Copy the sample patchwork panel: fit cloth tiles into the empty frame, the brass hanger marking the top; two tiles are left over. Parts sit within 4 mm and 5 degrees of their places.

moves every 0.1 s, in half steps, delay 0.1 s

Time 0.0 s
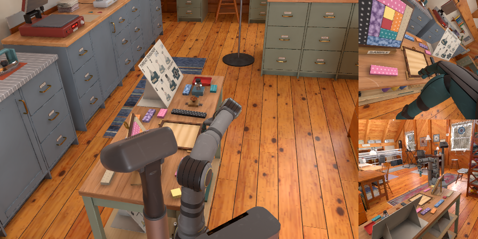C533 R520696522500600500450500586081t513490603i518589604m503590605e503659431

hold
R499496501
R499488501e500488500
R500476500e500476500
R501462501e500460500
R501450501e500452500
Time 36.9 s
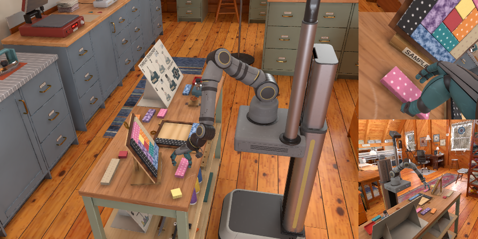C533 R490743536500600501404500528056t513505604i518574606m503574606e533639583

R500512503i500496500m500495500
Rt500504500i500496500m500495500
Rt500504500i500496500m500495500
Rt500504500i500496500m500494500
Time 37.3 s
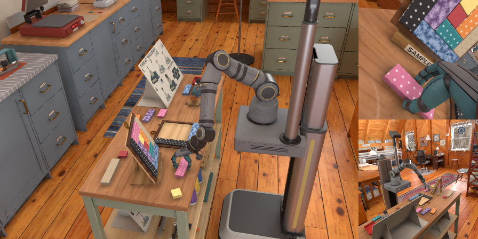C533 R490745536500600500404500528044t513511605i518568606m503567606e532640582

R500498500t500504500i500495500m500494500
Rt500504500i500495500m500494500
Rt500504500i500494500
Rt500499500i500494500m500499499
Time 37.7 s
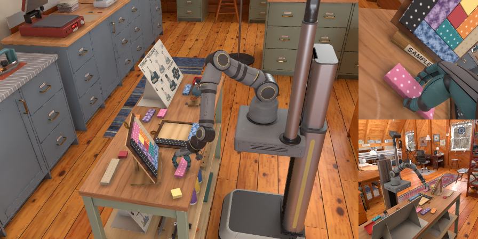C533 R490745536500600500404500528037t513513605i518563606m503562606e532640582

Rt500502500i500498500m500498499
Rt500508499i500496499m500496499
Rt501515498i500494498m500495499
Rt501516497i500492498m500495499
Rt501516497i500491498m500494498
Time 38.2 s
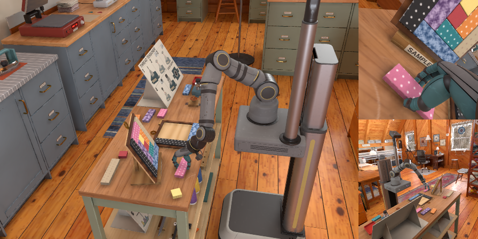C533 R490745536500600500404500528035t513514605i518561605m503561606e532640582

R500490503
R500472503m501493498
R498446510
R492422524499498501500e538448533
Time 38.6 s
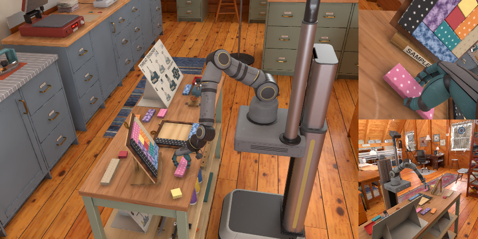C533 R490743536500600500404500528035t513514605i518561605m503561605e533639582

R481418550500496503500e546442547
R469436584
R460460610503496503500
R456482626
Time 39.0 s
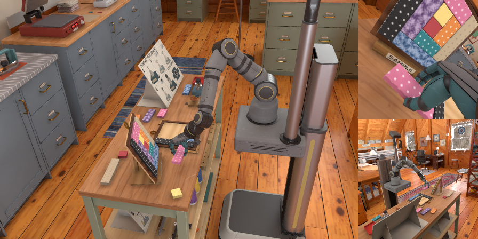C533 R486730545498600500403498526035t513514605i518561605m504561605e540630589

R454492630501496504500
R453498631501496504500
R453500631501496504500
R453500631501498504500
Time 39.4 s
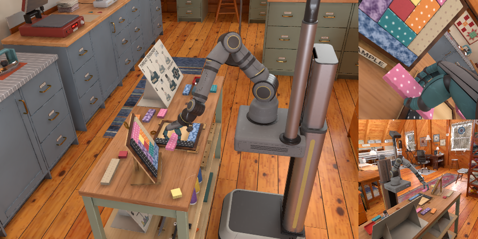C533 R478729567496600501403496524035t513514605i518561605m504561605e546626598

R453502631501498504500e512508551
R453506631501498504500
R456516623501496504500
R461528607
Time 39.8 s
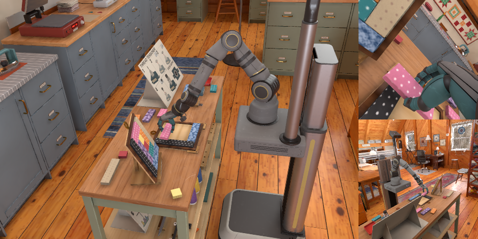C533 R470730589494600502403494522035t513514605i518561605m504561605e548627606

R469536584501498504500
R478538561500498503500
R487530539
R494518520
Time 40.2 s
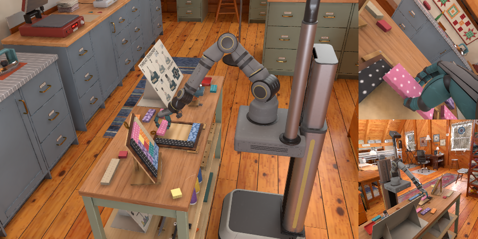C533 R465736603492600502402492521035t513514605i518561605m504561605e546632613

hold
hold
hold
hold
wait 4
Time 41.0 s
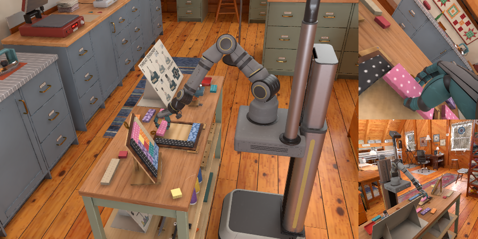C533 R465737604492600502402492520035t513514605i518561605m504561605e545634616

R500506500503500500500
R500512500
R500520500
R501522501
R500522500
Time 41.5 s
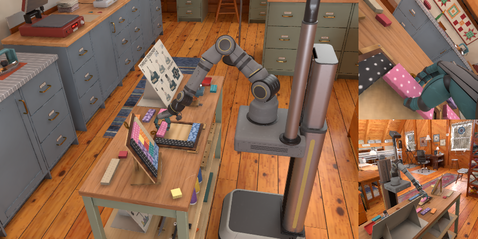C533 R465740604492600503402492520035t513514605i518561605m504561605e544636616

R499520499
R496514498
R494508497
hold
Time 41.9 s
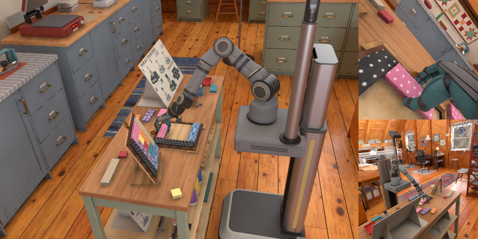C533 R464743604492600503402492520035t513514605i518561605m504561605e542639617

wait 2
Rt501511498i499493499m500496499
R500500500t500504500i500498500m500499500
Rt500499500i500501500m500501500
Rt500499500i500501500m500501500
R500498500t500499500i500502500m500502500
Rt500498500i500502500m500503500
R499496501t500495500i500507500m500507500
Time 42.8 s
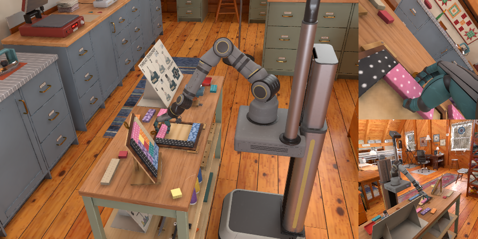C533 R464743603492600503402492520038t513512605i518563606m504563606e542639617

R500494503t500490500i500512500m500512500e504498504
R500482503t500490500i500512500m500512500e508488500
R501466504t500494500e514476492
R503446521499502499500e526458481
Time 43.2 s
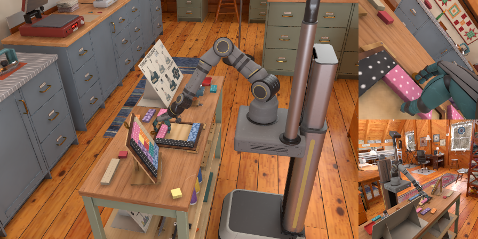C533 R464742603492600503402492520058t513504605i518574606m504574606e543638617

R507438543e535450476
R510450575499504496500i500501500e536460489
R512470601499504496500
R505488618497504494500
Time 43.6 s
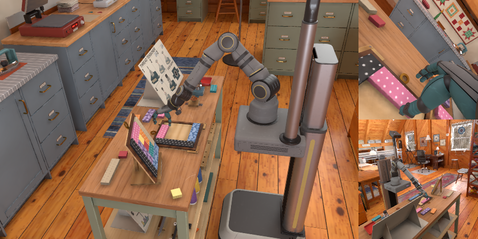C533 R465733609493600503403493521063t513501605i518577606m504577606e548631614

R494496623497504494500
R473500609
R451498594499502499500e437528438
R430496581499502499500e424550439
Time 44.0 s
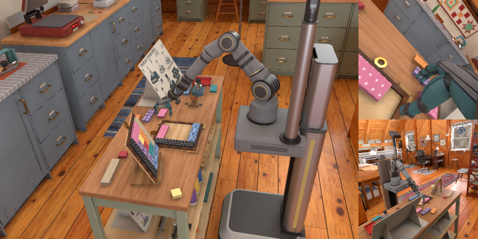C533 R465732629497600501403496524064t513501605i518577606m504577606e546631612

R411496572500504497500e421574450
R404504561502504496500
R410518550502504496500
R431530537
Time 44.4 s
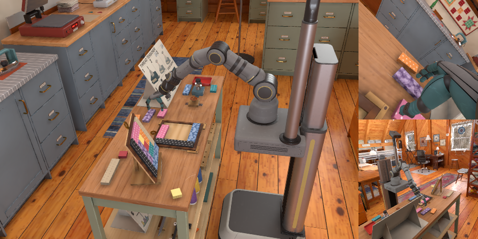C533 R451732642498600500403498525064t513501605i518577606m504577606e533642603

R457538524500502497500
R480534513
R493522507500502500500
R498510504
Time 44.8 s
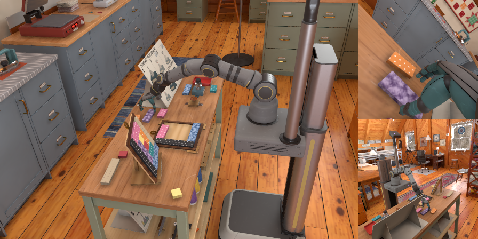C533 R442737646501600500403501526064t513501605i518577606m504577606e527656604

hold
hold
hold
R501512501t500502500i500498500m500498500
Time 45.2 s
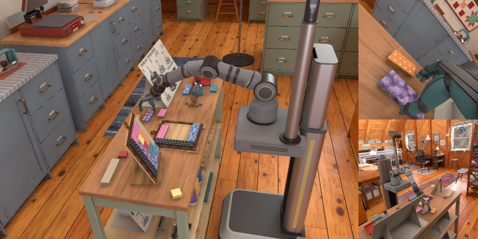C533 R442739647500600500404500526064t513501605i518577606m504577606e527657604

R503526500t500504500i500496500m500496500
R503534500m500495500
R501530501t499504500i500496500m500495500
R501522501t499504500i500496500m500495500
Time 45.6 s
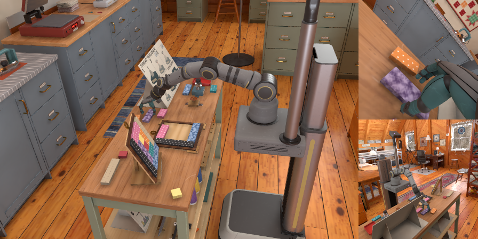C533 R442743647500600500404500526057t513504605i518574606m504573606e526658605

Rt500504500i500496500m500495500
Rt500504500i500496500m500495500
Rt500504500i500496500m500494500
Rt500504500i500496500m500494500
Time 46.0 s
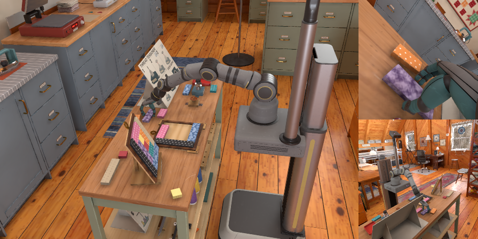C533 R442745647500600500404500527047t513509605i518569606m504567606e526660606

Rt500504500i500495500m500494500
Rt500504500i500495500m500494500
Rt500504500i500494500m500494500
Rt500499500i500494500m500499499
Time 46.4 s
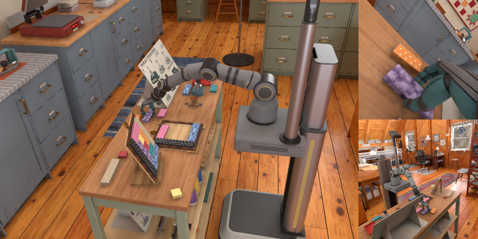C533 R442745647500600500404500527038t513512605i518563606m504561606e526660606

Ri500494500
Rt500504500i500498500m500497499
Rt501511499i500496499m500495499
Rt501516498i499494498m500494499
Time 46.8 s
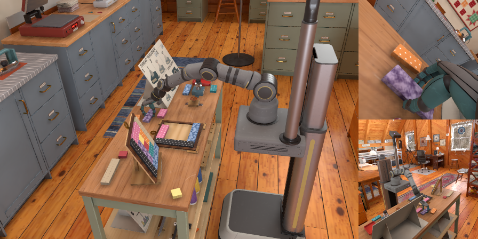C533 R442745647500600500404500527037t513511605i518560606m504560605e526660606

Rt501517497i499492497m500494498
R500490500i499491498m500493498
R500474500i500491498
R501454499500492503500
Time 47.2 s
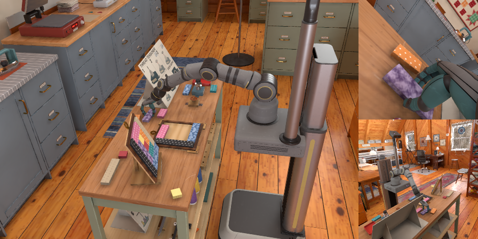C533 R442744647500600500404500526035t513513605i517560605m503560605e526660606

R502440493501480504500
R505434482501468504500
R508434465500460506500
R510444449501456507500
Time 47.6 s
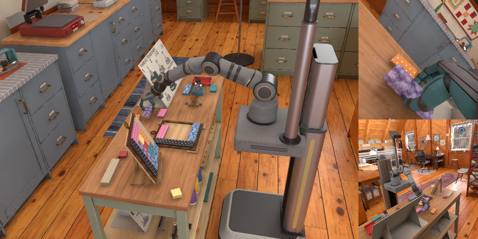C533 R443735645498600501401498515035t513513605i518560605m503560605e528654607

R511460432500454508500
R513478423498454507500e521464502
R514490418498454507500
R516496417498454507500
